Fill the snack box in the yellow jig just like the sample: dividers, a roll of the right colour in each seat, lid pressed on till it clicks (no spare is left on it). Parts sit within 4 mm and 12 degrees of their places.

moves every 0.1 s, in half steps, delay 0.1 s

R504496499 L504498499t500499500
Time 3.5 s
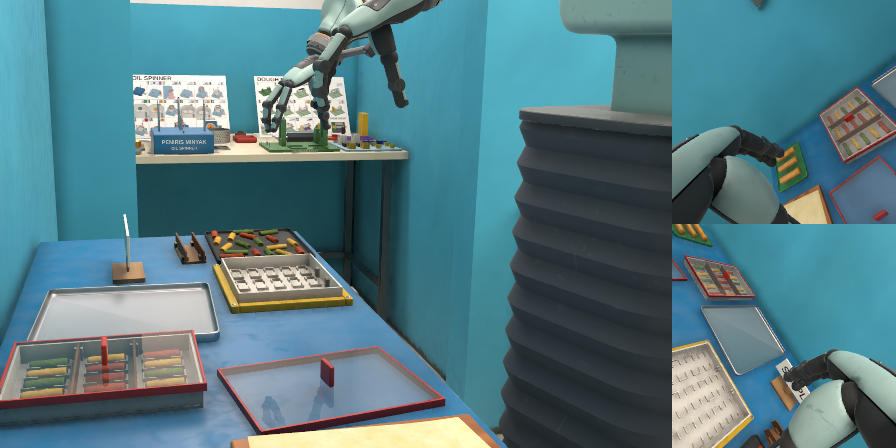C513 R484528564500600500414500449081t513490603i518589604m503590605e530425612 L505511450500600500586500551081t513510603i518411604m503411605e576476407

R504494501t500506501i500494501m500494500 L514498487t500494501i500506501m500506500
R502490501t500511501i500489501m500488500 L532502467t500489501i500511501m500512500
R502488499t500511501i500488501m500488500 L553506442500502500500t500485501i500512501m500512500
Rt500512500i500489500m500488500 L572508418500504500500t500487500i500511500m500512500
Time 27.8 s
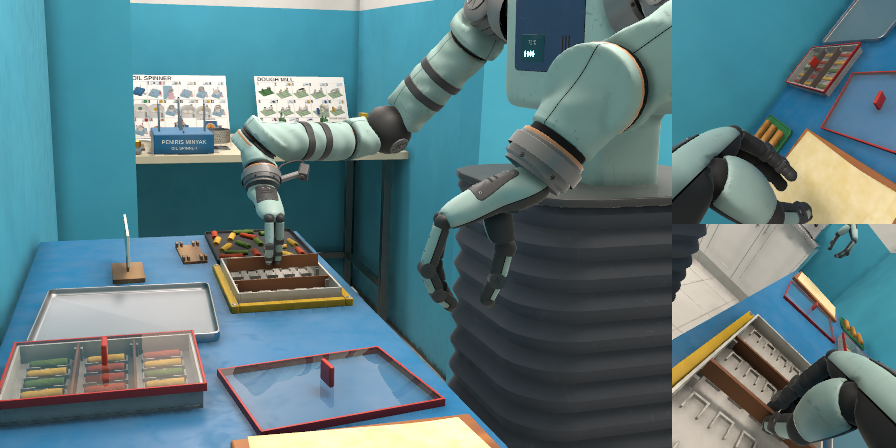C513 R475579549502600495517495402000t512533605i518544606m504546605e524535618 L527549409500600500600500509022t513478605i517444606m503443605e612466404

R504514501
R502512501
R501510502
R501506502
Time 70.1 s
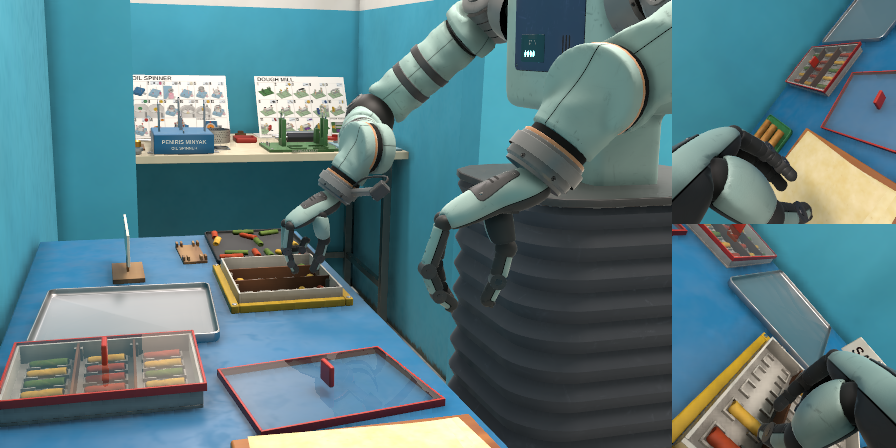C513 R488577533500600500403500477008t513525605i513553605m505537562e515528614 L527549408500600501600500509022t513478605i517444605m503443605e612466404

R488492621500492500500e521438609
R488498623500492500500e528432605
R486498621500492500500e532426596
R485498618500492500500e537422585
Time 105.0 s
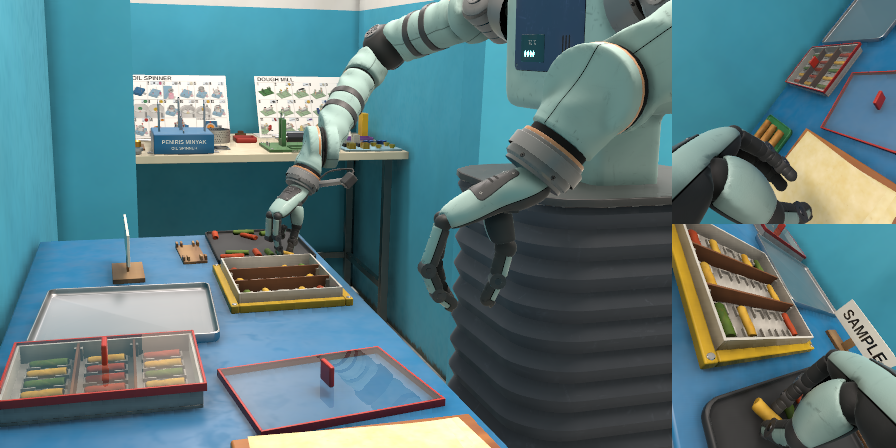C513 R477586586500600500428500430002t513528605i513549606m506537562e524496651 L527549409500600500600500509022t513478605i517444606m503443605e612466404

R502472501e493474502
R499458496500504500500
R491452473500516500500
R481454445500530500500
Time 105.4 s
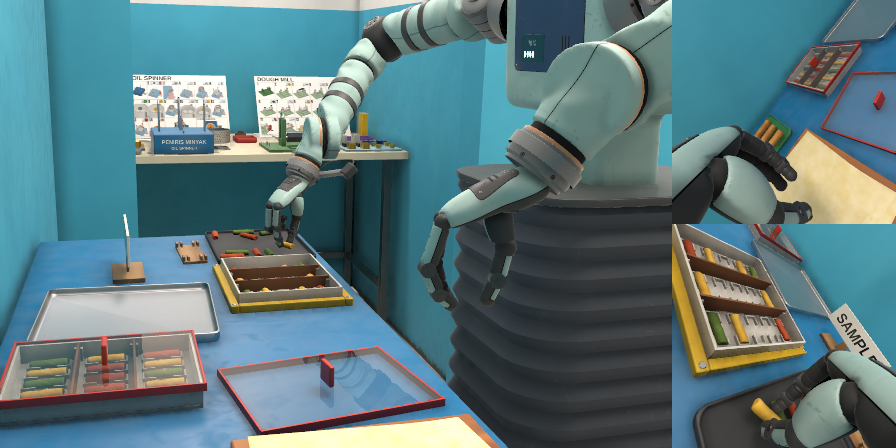C513 R477580586500600500427500431002t513528605i513549606m506537561e523492652 L527549409500600500600500509022t513478605i517444605m503443605e612466404

R474470421500542500500
R469488405500546500500
R468502402500546500500
R470512411501542502500
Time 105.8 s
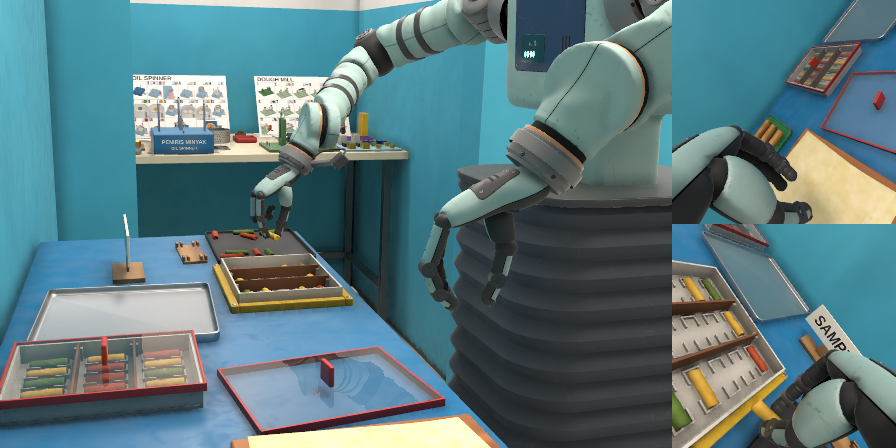C513 R471574569501600499411500455002t513528605i513549606m506537561e517501644 L527549409500600500600500509022t513478605i517444606m503443605e612466404

R481526439501530502500e476554427
R494538469499516502500
R499536489499506502500
R500526500
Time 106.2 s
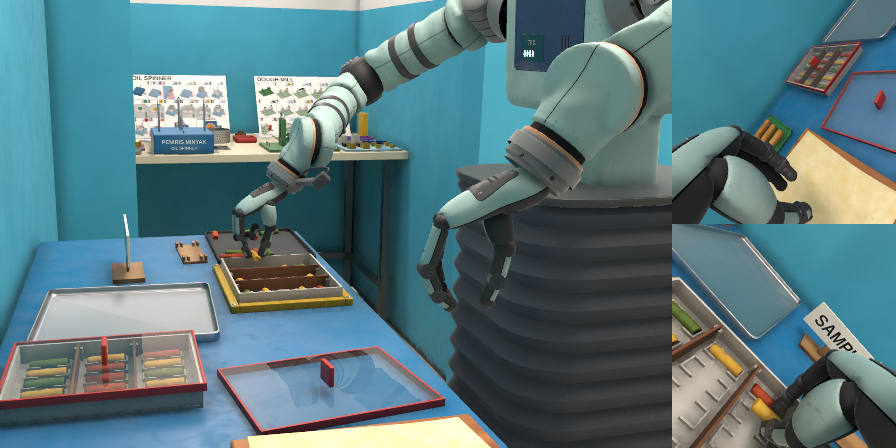C513 R467580555501600500403501476002t513528605i513549606m506537561e512514629 L527549408500600500600500509022t513478605i517444606m503443605e612466404

R501514502
hold
hold
hold
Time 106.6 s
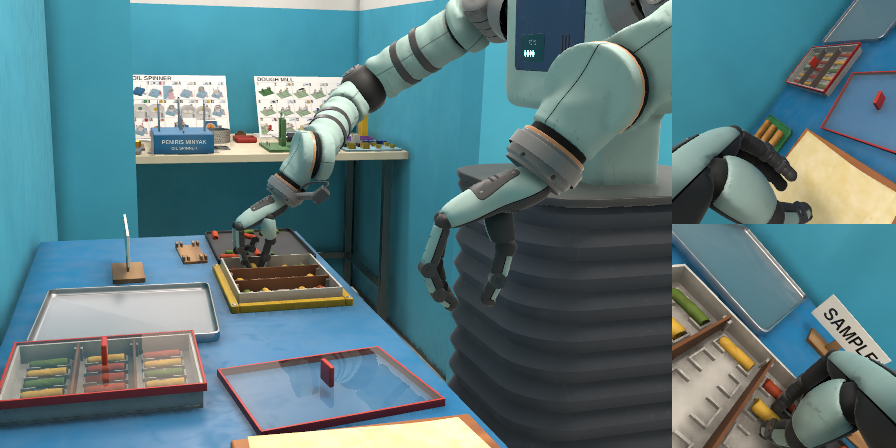C513 R466584555500600500403500477002t513528605i513549606m506537561e513516628 L527549409500600500600500509022t513478605i517444605m503443605e612466404

R499500502500502500500i500499500
R499504502t499500500i500499500
R499504502t500499500i500501500
R501502502t500498500i500502500
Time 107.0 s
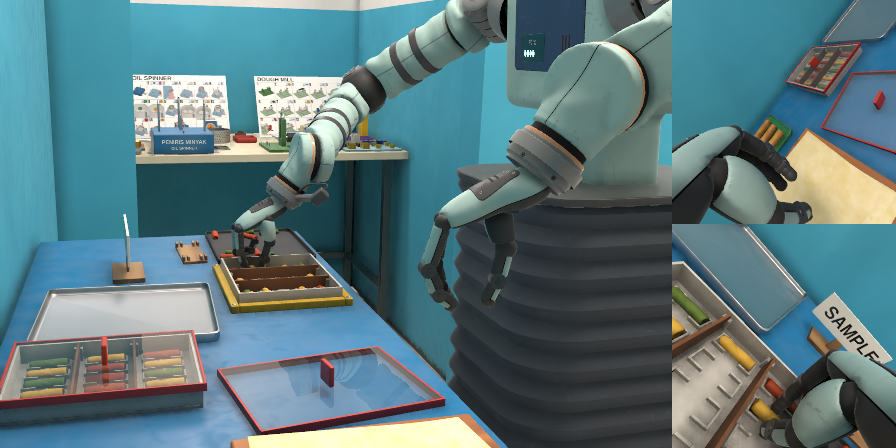C513 R466585555500600500403500478003t512528605i513549606m506537561e513517627 L527549409500600500600500509022t513478605i517444606m503443605e612466404

R501498502t501497500i500503500
R501494502t500497500i499504500
R501490502i499504500m500500501
R502484501
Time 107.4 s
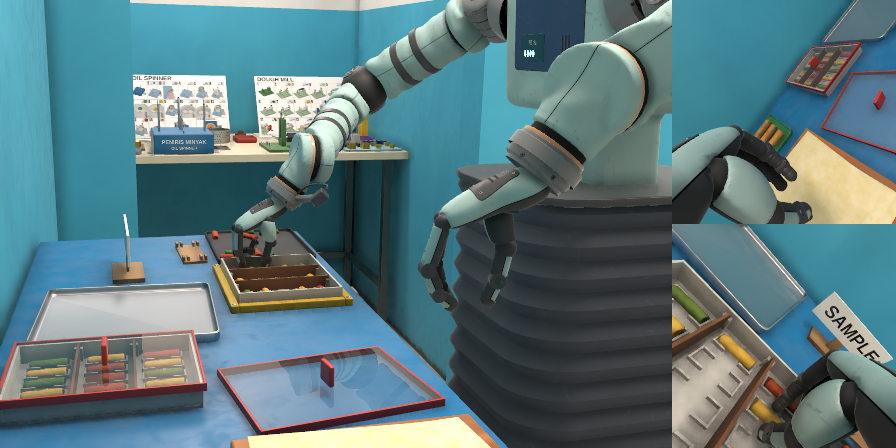C513 R466585555500600500403500478007t513525605i513552606m506537561e513517627 L527549409500600500600500509022t513478605i517444606m503443605e612466404

R501464502
R503448513
R510452554500496500500
R517466600500492500500e529438584
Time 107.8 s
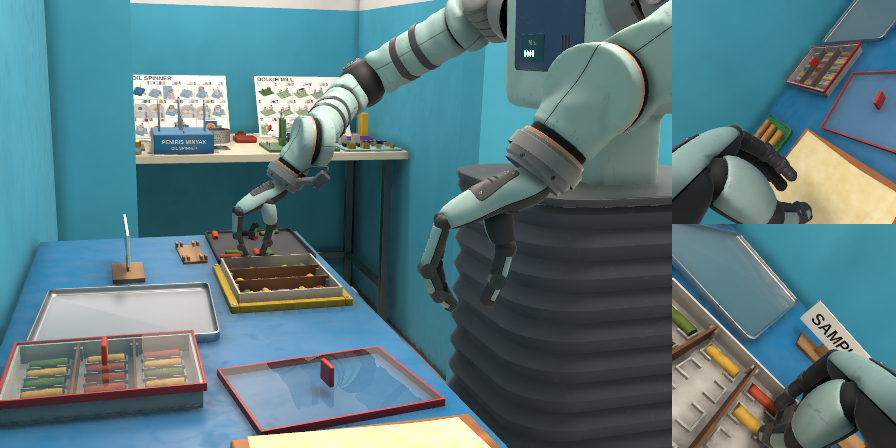C513 R467577558500600500403500477009t512524605i512554606m506537562e513513630 L527549408500600500600500509022t513478605i517444606m503443605e612466404

R521486622500488500500e544430590
R521506624501488498500
R515530593501490498500t500501499
R509550552500494500500
